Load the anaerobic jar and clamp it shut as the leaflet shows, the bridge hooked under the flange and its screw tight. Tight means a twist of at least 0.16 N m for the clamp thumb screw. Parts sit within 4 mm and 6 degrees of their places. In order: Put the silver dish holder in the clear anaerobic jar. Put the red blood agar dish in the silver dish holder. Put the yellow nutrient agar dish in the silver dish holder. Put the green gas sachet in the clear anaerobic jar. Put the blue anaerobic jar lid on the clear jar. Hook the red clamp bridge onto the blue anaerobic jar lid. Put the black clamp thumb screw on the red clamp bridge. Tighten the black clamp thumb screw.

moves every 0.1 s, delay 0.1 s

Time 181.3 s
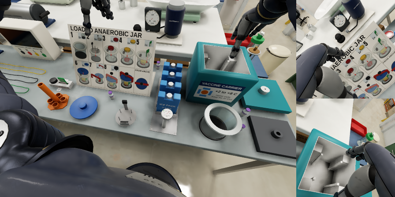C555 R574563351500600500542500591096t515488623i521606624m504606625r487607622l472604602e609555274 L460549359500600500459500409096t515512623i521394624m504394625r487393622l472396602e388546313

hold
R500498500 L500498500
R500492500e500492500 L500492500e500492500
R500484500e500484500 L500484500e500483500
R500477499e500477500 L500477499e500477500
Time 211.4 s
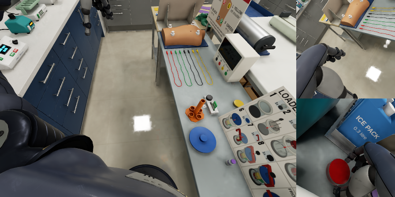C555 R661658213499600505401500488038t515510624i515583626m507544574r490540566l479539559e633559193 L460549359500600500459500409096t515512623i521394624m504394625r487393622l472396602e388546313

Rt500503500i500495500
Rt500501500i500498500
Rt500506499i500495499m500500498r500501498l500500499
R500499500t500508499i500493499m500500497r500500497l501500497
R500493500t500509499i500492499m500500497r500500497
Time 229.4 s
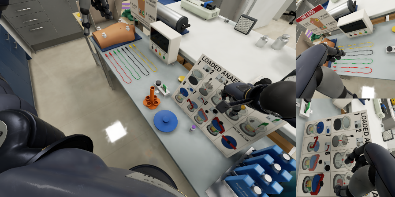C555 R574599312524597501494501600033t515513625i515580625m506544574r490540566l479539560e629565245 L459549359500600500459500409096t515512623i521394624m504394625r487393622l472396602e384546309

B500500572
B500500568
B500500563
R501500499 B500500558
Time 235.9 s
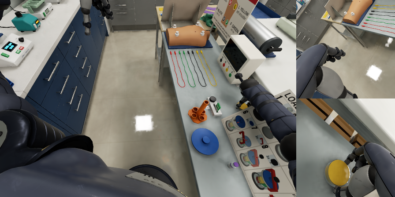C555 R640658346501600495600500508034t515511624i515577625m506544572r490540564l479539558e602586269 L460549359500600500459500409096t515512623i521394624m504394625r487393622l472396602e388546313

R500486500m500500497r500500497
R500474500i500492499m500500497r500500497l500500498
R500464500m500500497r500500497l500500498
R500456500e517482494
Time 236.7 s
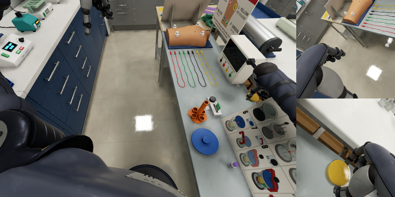C555 R640635346501600495600500508033t515512624i514577625m506544565r490541558l479540553e612577265 L460549359500600500458500409096t515512623i521394624m504394625r487393622l472396602e388546313

R501450500e507478501
R500450500
R500450499
R500450500
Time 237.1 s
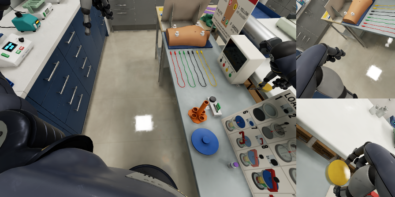C555 R640611346501600495600500508034t515512625i514577625m506545564r490542557l478542552e615568265 L460549359500600500458500409096t515512623i521394624m504394625r487393622l472396602e388546313

R500452500
R500458500
R500466500
R500480500
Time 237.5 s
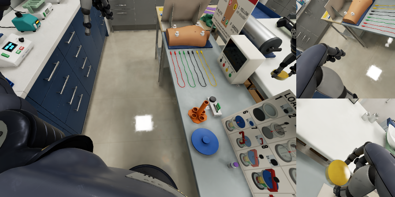C555 R640590346500600495600500508034t515512625i514577625m506545564r490542557l478542552e616559266 L460549359500600500459500409096t515512623i521394624m504394625r487393622l472396602e388546313

R500493500
hold
hold
hold
hold
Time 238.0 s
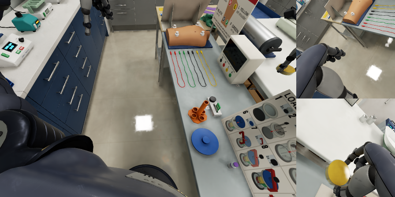C555 R640585346500600495600500508034t515512625i514577625m506545564r490542557l478542552e615556267 L460549359500600500459500409096t515512623i521394624m504394625r487393622l472396602e388546313

Rt499508499i502492499r499501499 B500500497
B500500490
B500500482
B500500474
R502500499 L502500500 B500500467
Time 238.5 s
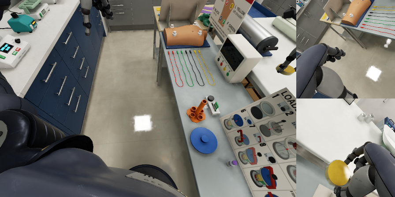C555 R640585346501600494600500508034t514512624i516577625m506545564r490543556l478542551e616556267 L460549359500600500459500409096t515512623i521394624m504394625r487393622l472396602e388546313

B500500459
R501500499 B500500453
R501500499 L501499499 B500500447
Rt502509499i500492499 B500500442
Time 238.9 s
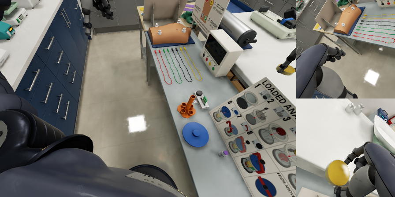C555 R640585345501600494600500508034t514512624i516577625m506545564r490543556l478542551e616556267 L460549360500600500459500409096t515512623i521394624m504394625r487393622l472396602e388546313

R501500499 B500500436
L501500500 B500500431
B500500427
R500500499 B500500423
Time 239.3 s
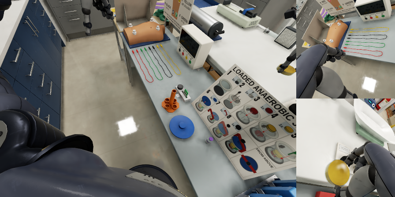C555 R640585345501600494600500508034t515512624i515577625m506545564r490543556l478542551e616557267 L460549360500600500459500409096t515512623i521394624m504394625r487393622l472396602e388546313

B500500420
R501499498 B500500418
B500500416
B500500415
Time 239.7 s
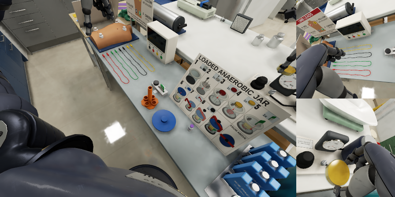C555 R640585345500600494600500508034t515512624i515577625m506545564r490543556l478542551e616557267 L460549360500600500458500409096t515512623i521394624m504394625r487393622l472396602e388546313

B500500414
B500500415
B500500416
B500500417
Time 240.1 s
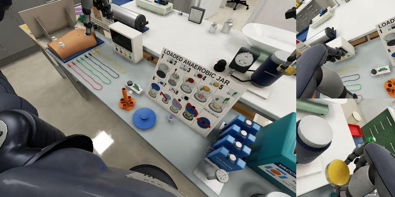C555 R640585345500600494600500508034t515512624i515577625m506545564r490543556l478542551e617557263 L460549360500600500459500409096t515512623i521394624m504394625r487393622l472396602e391546317

B500500419
B500500423
R499500500 B500500427
B500500430
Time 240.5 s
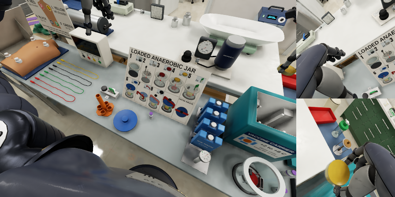C555 R640585345500600495600500508034t515512624i515577625m506545564r490543556l478542551e616557267 L460549360500600500459500409096t515512623i521394624m504394625r487393622l472396602e388546313

B500500435
Rt500508500 B500500441
B500500447
R499499500 B500500453
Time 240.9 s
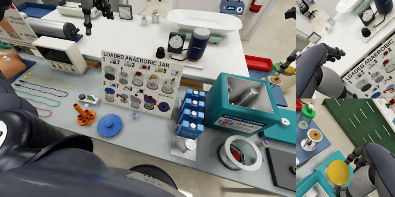C555 R640585345500600495600500508034t515512624i515577625m506545564r490543556l478542551e616557267 L460549360500600500459500409096t515512623i521394624m504394625r487393622l472396602e388546313

B500500459
R499499501 L499500499 B500500466
B500500473
L498500500 B500500481
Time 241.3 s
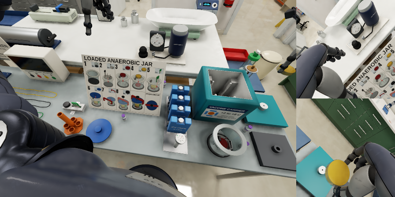C555 R640585345500600495600500508034t515512624i515577625m506545564r490543556l478542551e616557266 L460549360500600500459500409096t515512623i521394624m504394625r487393622l472396602e389546315

R499500500 B500500488
R498500501
hold
hold
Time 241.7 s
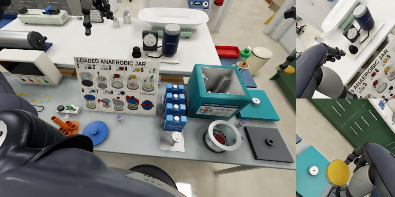C555 R640585345500600495600500508034t515512624i515577625m506545564r490543556l478542551e615557267 L460549360500600500459500409096t515512623i521394624m504394625r487393622l472396602e388546313

hold
L500499499
hold
hold
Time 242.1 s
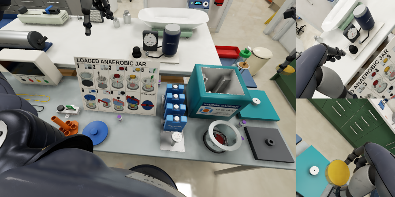C555 R640585346500600495600500508034t515512624i515577625m506545564r490543556l478542551e615557267 L460549359500600500459500409096t515512623i521394624m504394625r487393622l472396602e388546313

R499500499500499500500
R496500496500496500500
R492500491500492500500
R488500486500488500500
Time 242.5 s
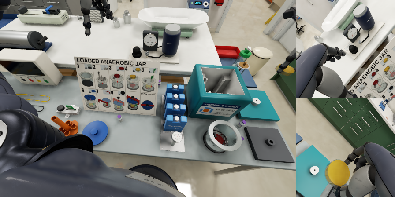C555 R639585345501600495599500511034t515512624i515577625m506545564r490543556l478542551e616557266 L460549359500600500459500409096t515512623i521394624m504394625r487393622l472396602e388546313

R484501482499484500500
R482502480498482500500
R483502480497482499500
R483503480496482499500
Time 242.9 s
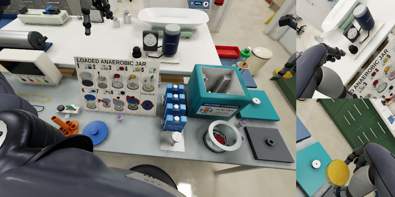C555 R633586339502600494596500529034t515512624i515577625m506545564r490543556l478542551e623561257 L460549359500600500459500409096t515512623i521394624m504394625r487393622l472396602e388546313

R483504480496482499500
R484506478497482499500
R486507477497482499500e512501472
R487509476497483499500
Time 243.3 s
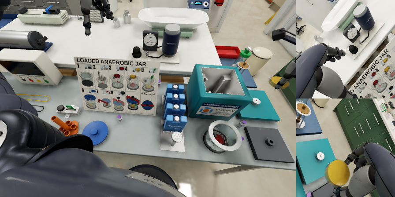C555 R626588329507599490583499556034t515512624i515577625m506545564r490543556l478542551e628563246 L460549359500600500459500409096t515512623i521394624m504394625r487393622l472396602e388546313

R487511476498483499500
R487514476498482498500
R488517474497482498500
R488521473497482498500
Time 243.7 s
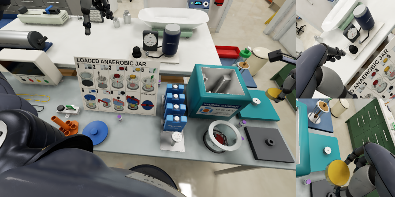C555 R620592319513599490565499576034t515512624i515577625m506545564r490543556l478542551e632564234 L460549359500600500459500409096t515512623i521394624m504394625r487393622l472396602e388546313

R487524473498482498500
R483529476499483498500
R478534479499483498500
R471537485499484498500
